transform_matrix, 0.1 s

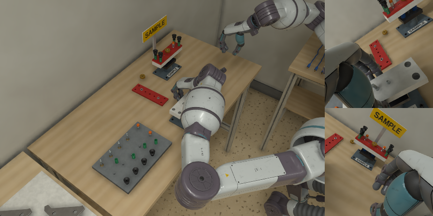R 678 -36 240, 0 0 -100, 99 15 0, 28, tips 21 34 153, 34 82 155, 9 82 154. L 677 257 117, 0 -1 -100, -99 -14 1, 51, tips 21 -21 153, 33 -93 154, 9 -93 154. Camera 92 997 1123, 47 -47 -75, -71 -71 0
right matrix: -0.148 0.989 -0.004 0.678 0.989 0.148 0.002 -0.036 0.002 -0.003 -1.000 0.240; gripper: 0.028; thumb: 0.021 0.034 0.153; index: 0.034 0.082 0.155; middle: 0.009 0.082 0.154
left matrix: 0.140 -0.990 -0.005 0.677 -0.990 -0.140 -0.012 0.257 0.012 0.007 -1.000 0.117; gripper: 0.051; thumb: 0.021 -0.021 0.153; index: 0.033 -0.093 0.154; middle: 0.009 -0.093 0.154

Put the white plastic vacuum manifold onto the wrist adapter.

right matrix: -0.148 0.989 -0.004 0.678 0.989 0.148 0.002 -0.036 0.002 -0.004 -1.000 0.240; gripper: 0.029; index: 0.034 0.083 0.155
left matrix: 0.140 -0.990 -0.006 0.677 -0.990 -0.140 -0.013 0.258 0.012 0.008 -1.000 0.116; gripper: 0.054; thumb: 0.021 -0.020 0.153; index: 0.034 -0.095 0.154; middle: 0.009 -0.095 0.154
